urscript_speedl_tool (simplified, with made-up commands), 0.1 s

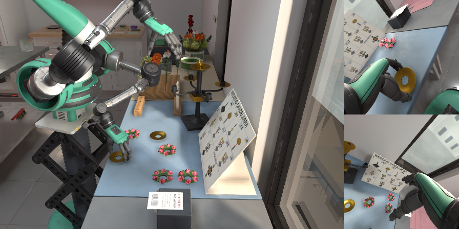R -31 273 1019, -1 100 0, 97 1 -23, 96, tips 15 -12 123, 21 106 124, 4 106 125, -13 107 122, -28 104 102. L -235 729 995, 0 100 -1, -83 1 56, 78, tips 15 0 124, 24 -92 125, 6 -93 125, -10 -40 62, -21 -40 56. Base. Camera 743, 0 46 89, 100 -1 0

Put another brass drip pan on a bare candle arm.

right: speedl(in_tool([0.000, 0.000, 0.000, 0.00, 0.00, 0.00]), a=5)
right: rq_move(0)
right: set_thumb([0.000, 0.000, 0.000])
right: set_index([0.000, 0.000, 0.000])
right: set_middle([0.000, 0.000, 0.000])
right: set_ring([0.000, 0.000, 0.000])
right: set_little([0.000, 0.000, 0.000])
left: speedl(in_tool([0.000, 0.000, 0.000, 0.00, 0.00, 0.00]), a=5)
left: rq_move(89)
left: set_thumb([0.000, 0.000, 0.000])
left: set_index([0.000, 0.000, 0.000])
left: set_middle([0.000, 0.000, 0.000])
left: set_ring([0.000, 0.000, -0.021])
left: set_little([0.000, 0.000, 0.000])
set_base([0.000, 0.000, 0.00])
